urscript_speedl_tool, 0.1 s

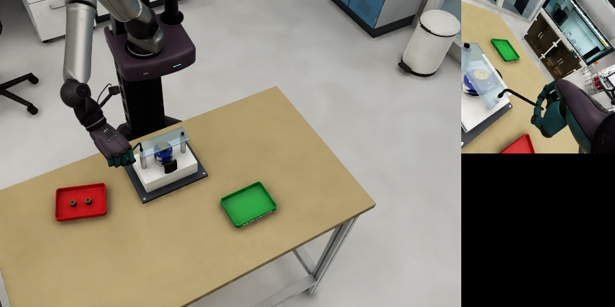R -250 1073 751, 3 99 -11, 79 -9 -61, 0, tips 19 38 106, 20 52 107, 7 45 62, -10 43 56, -22 41 51. Base. Camera 1255, 4 80 60, 100 -5 0

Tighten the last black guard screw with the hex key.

speedl(in_tool([-0.013, -0.019, -0.004, 0.01, -0.03, 0.25]), a=5)
rq_move(254)
set_thumb([0.000, 0.000, 0.000])
set_index([0.000, 0.000, 0.000])
set_middle([0.000, 0.000, 0.000])
set_ring([0.000, 0.000, 0.000])
set_little([0.000, 0.000, 0.000])
set_base([0.000, 0.000, 0.00])
